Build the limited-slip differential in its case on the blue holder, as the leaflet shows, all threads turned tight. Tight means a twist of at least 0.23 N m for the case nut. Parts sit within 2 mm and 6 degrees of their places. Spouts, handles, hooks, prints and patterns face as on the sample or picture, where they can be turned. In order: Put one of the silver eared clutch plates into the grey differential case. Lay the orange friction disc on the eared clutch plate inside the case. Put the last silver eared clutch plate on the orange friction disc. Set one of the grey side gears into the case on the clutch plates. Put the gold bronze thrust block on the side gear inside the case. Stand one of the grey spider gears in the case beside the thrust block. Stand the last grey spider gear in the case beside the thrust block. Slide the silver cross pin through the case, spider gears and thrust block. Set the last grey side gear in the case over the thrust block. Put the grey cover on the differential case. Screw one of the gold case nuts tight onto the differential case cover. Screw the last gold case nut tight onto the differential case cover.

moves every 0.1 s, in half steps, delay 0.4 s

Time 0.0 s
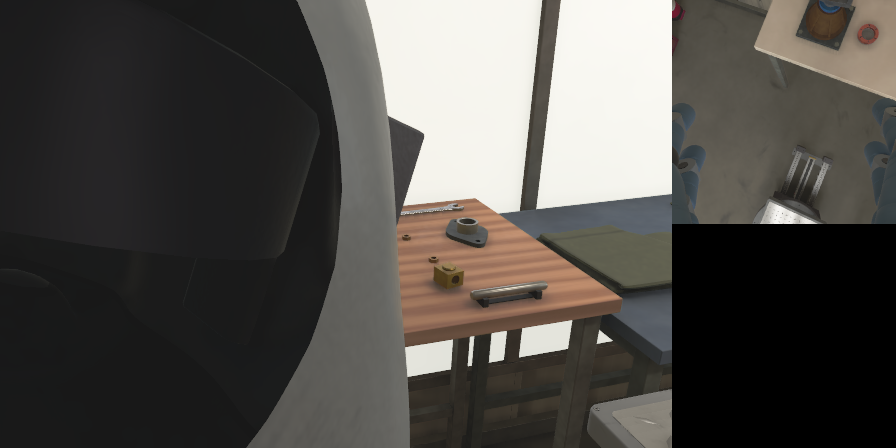C522 R480531253469590468440508580126t518426647i518574647m482574647r482426647e571434321

hold
B500500498
B501500493
B503500486
B505500479
B506500471
B507500464
B509501457
B510501451
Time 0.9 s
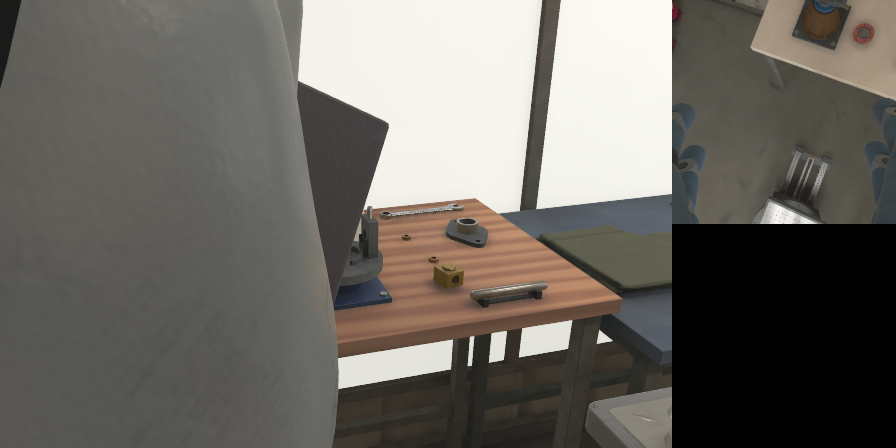C522 R478531256468590468442508581126t518426647i518574647m482574647r482426647e570434322

B512501445
B513502439
B515503434
B517504429
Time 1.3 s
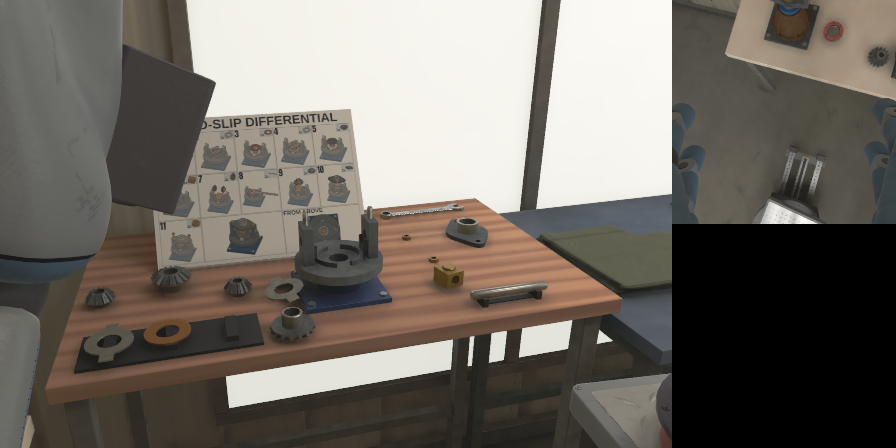C522 R467531271466589472450508586126t518426647i518574647m482574647r482426647e565434329

B518505425
B519507421
B520508417
B520510414
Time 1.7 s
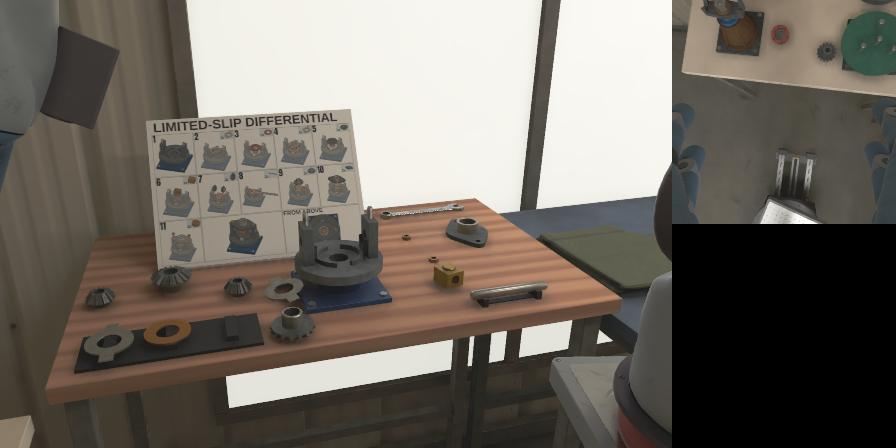C522 R452531299461590478465508593126t518426647i518574647m482574647r482426647e559434340

B520511412
B520512410
B520514409
B519516408
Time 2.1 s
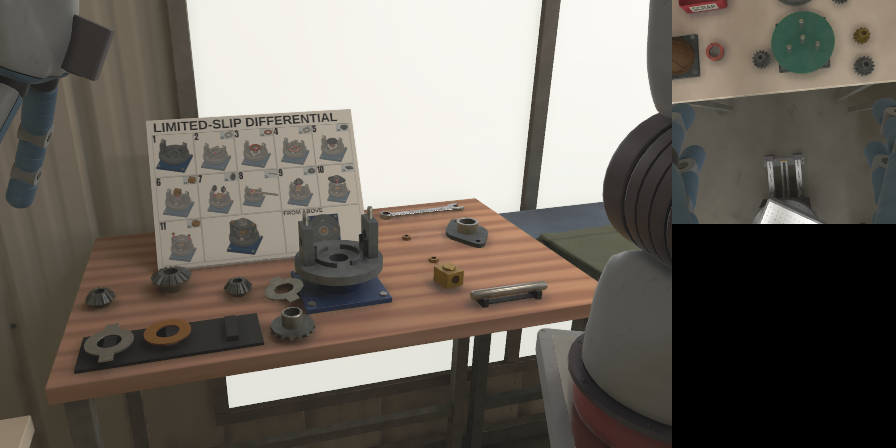C522 R440531338458590486486508599126t518426647i518574647m482574647r482426647e552434354

B518517409
B517518409
B515518411
B513518413
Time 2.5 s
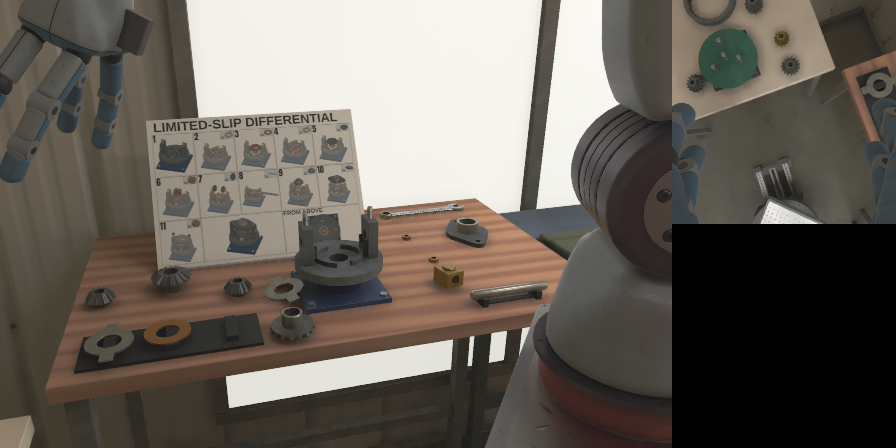C522 R435531382456590497511508599126t518426647i518574647m482574647r482426647e549434369

B511518416
B510518418
B508518422
B506517426
